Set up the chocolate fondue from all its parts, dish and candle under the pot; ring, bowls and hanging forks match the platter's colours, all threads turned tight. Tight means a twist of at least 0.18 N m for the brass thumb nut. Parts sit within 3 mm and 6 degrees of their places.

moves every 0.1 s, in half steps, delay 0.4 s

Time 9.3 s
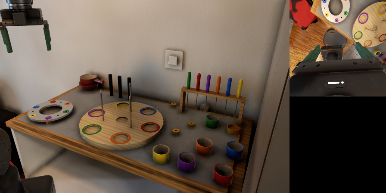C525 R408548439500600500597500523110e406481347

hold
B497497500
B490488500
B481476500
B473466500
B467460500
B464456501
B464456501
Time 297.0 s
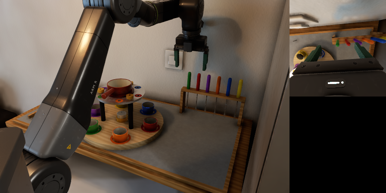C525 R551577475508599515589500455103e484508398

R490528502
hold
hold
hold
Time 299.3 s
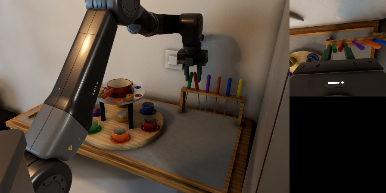C525 R554589473513598515589495454037e484509399

hold
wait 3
R473522513503498512471
hold
hold
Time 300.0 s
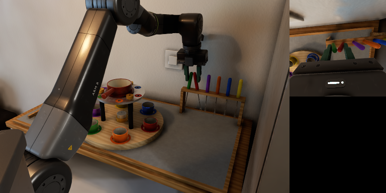C525 R554588473513598515589495454037e484509399

hold
hold
hold
hold
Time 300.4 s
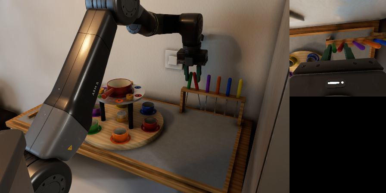C525 R554588473513598515589495454037e484509399

hold
hold
hold
hold
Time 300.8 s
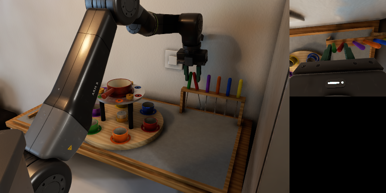C525 R554588473513598515589495454037e484509399

hold
hold
hold
hold
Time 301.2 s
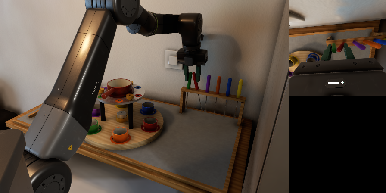C525 R553588473513598515589495454037e484509399

hold
hold
hold
hold
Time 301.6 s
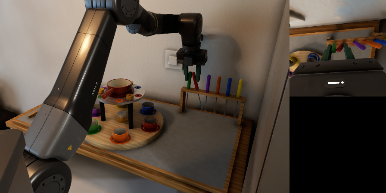C525 R553588473513598515589495454037e484509399

hold
hold
hold
hold
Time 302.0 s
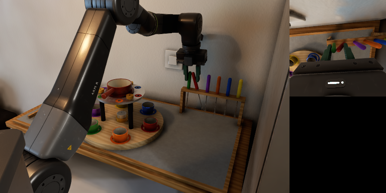C525 R553588473513598515589496454036e484509399

hold
hold
hold
hold
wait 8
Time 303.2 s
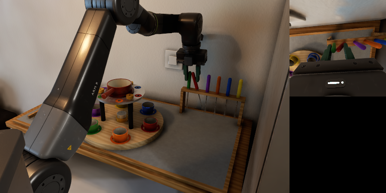C525 R553588473512598515589496454036e484509399

hold
hold
hold
hold
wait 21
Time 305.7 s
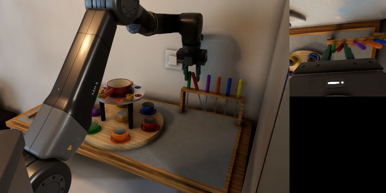C525 R553588473512598515589496454036e484509399

hold
hold
hold
hold
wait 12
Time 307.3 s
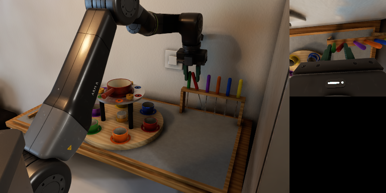C525 R553588473512598515589496454036e484509399

hold
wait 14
R480510510
R480492510
R480460510
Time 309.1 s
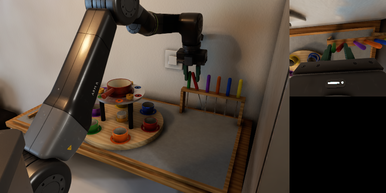C525 R553588473512598515589497454036e484509399

R480428510
R480426508503500503495
R487456505
R493480503
hold
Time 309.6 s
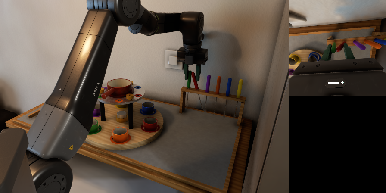C525 R553586474510599514589498454034e484509399

hold
hold
R497498499
hold
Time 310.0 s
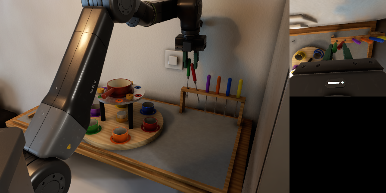C525 R551575475510598514589497454030e483508398

hold
R513498490
R531498479
R558500467501500502500
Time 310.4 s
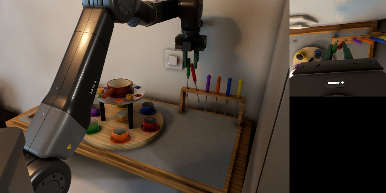C525 R551575475509598515589499454030e483508398

R574498458
R563498463
R539498474
R519496488
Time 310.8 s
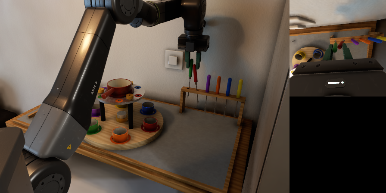C525 R554575473508599515589499454029e485508397

R505498496
hold
hold
hold
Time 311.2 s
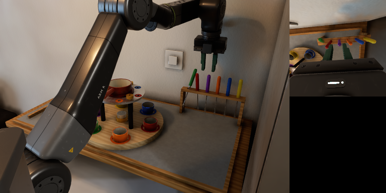C525 R567575466508599515589500454029e493512396

hold
hold
hold
hold
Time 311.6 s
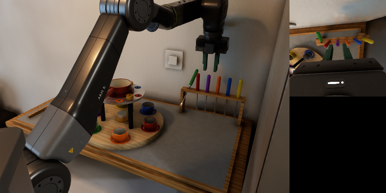C525 R568575466508599515589500454029e493512396

R497502497
R497516497
R499532498
R499550498
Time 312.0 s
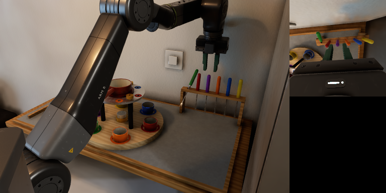C525 R568575466508599515589500454029e493512396

R499560498
R497554497
R497538497
R499518496
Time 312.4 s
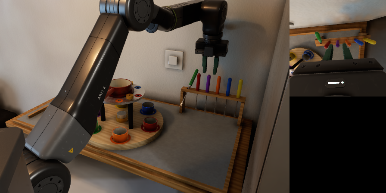C525 R568579466508599515589500454029e493512396

R499504498
hold
hold
R499498496500498500479
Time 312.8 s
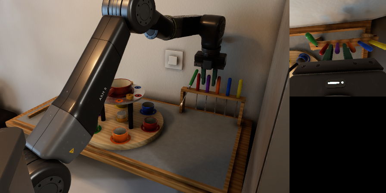C525 R568591466508599515589500454029e494514397

hold
hold
R497498499
hold
